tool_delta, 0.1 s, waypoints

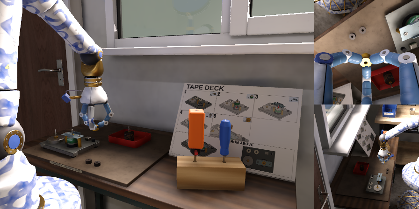R -217 247 788, -1 100 0, -2 0 100, 16, tips 0 -18 132, 14 7 132, -13 8 132. Base. Camera 377, 0 20 98, 100 1 0

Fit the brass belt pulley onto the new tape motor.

R574555501500501500485t500505497i492496495m508495495 B500500500
